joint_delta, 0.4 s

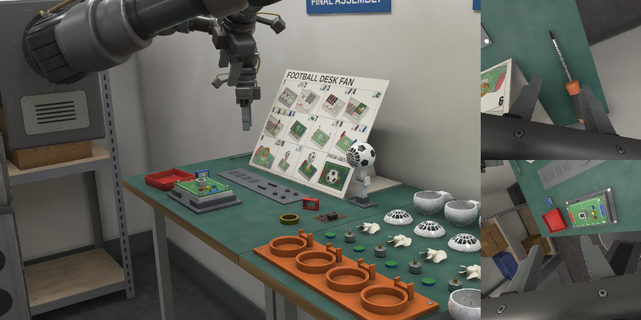R joints 111 42 -87 128 -54 21 10, 421 -92 321, 0 60 -80, 0 -80 -60, 50. L joints 98 30 -115 67 -74 14 100, 627 339 104, -1 0 -100, 46 89 0, 50. Torso joints 725. Base. Camera -32 -1339 469, 34 91 -25, 93 -37 -6

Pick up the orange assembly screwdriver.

R495500497501501494497500 L450422470288513556682500 T504 B500500500
